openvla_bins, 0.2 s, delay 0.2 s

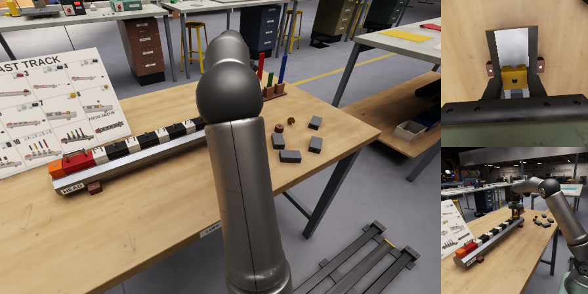R 29 -120 756, 1 75 66, 52 56 -65, 38. Base. Head -30 41. Camera 1330, 0 -76 -66

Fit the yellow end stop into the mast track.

112 134 121 128 128 128 64 128 128 128 128 128
